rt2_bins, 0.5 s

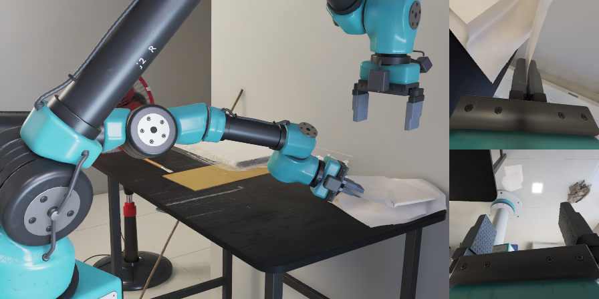R 597 -476 313, 0 0 -100, -9 -100 0, 94. L 860 -311 67, 58 -72 -39, 24 -30 92, 2. Camera -426 -889 532, 77 59 -26, 61 -79 1

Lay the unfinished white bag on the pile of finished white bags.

0 128 128 128 128 128 128 0 126 129 115 133 133 127 242
